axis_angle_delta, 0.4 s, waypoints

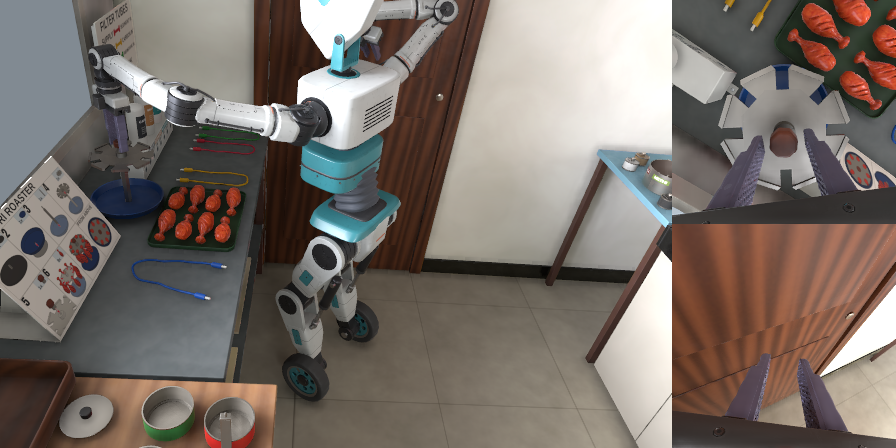R 219 -446 1199, 5 -70 -71, -100 -6 -1, 36. L 531 482 1043, 0 0 -100, -98 20 0, 52. Base. Camera -715 1309 1793, 41 -71 -58, -83 -55 10

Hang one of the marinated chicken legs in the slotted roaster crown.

right position: 0.0 0.0 0.0
left position: 0.0 0.0 1.3; rotation: 0.73 0.33 0.60 0.5
base: 0.0 0.0 0.0
